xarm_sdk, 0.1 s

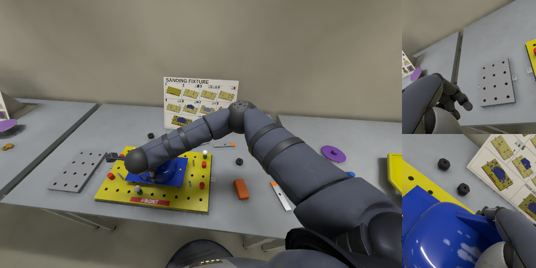R 474 83 81, -1 3 -100, 95 -32 -2, 96, tips 16 -19 119, 21 114 119, 4 114 120, -12 111 119, -29 112 97. L 361 470 302, 0 0 -100, -100 -9 0, 20, tips 15 -23 124, 15 -71 125, 6 -43 74, -10 -40 66, -21 -39 60. Base. Head -14 46. Camera 129 -19 601, 67 -16 -72, -24 -97 0
right.set_servo_cartesian([473.8, 83.1, 81.2, -179.1, -1.4, 71.0])
right.set_gripper_position(850)
right.move_thumb(16.0, -18.8, 118.9)
right.move_index(20.8, 113.9, 119.0)
right.move_middle(4.3, 113.6, 119.9)
right.move_ring(-12.1, 111.2, 119.2)
right.move_little(-28.6, 111.8, 97.0)
left.set_servo_cartesian([360.9, 469.8, 302.5, 179.7, -0.1, -84.9])
left.set_gripper_position(174)
left.move_thumb(14.5, -22.7, 124.0)
left.move_index(15.3, -71.3, 125.4)
left.move_middle(6.2, -43.5, 74.1)
left.move_ring(-10.0, -39.8, 65.8)
left.move_little(-21.3, -39.0, 59.7)
base.move(0.0, 0.0, 0.0)
head.move(-13.7, 46.1)

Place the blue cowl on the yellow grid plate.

right.set_servo_cartesian([473.7, 82.4, 77.1, -179.1, -1.4, 70.9])
right.move_thumb(12.3, 6.1, 123.9)
right.move_index(20.6, 103.0, 122.1)
right.move_middle(4.1, 108.4, 121.3)
right.move_ring(-11.9, 104.8, 121.1)
right.move_little(-28.5, 113.4, 95.3)
left.set_servo_cartesian([360.6, 469.8, 302.6, 179.7, -0.1, -84.9])
left.move_thumb(14.7, -22.7, 124.0)
left.move_index(15.2, -71.0, 125.3)
left.move_middle(6.1, -43.6, 74.3)
left.move_little(-21.0, -38.9, 59.7)
head.move(-13.6, 46.1)
